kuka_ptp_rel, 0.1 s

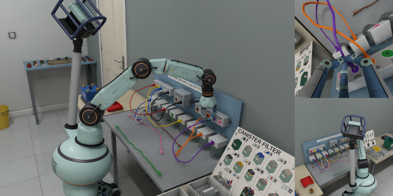R joints 33 33 62 8 73 -58, 521 -315 238, 8 0 -100, 91 41 8, 0, tips 0 -1 146, 10 8 146, -6 4 142. Torso joints 215. Base. Camera -397 -1257 871, 46 81 -37, 87 -49 0

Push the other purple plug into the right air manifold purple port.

PTP_REL {A1 -0.10, A2 0.29, A3 -0.32, A4 -0.04, A5 0.03, A6 0.38}
GRIP(57.0)
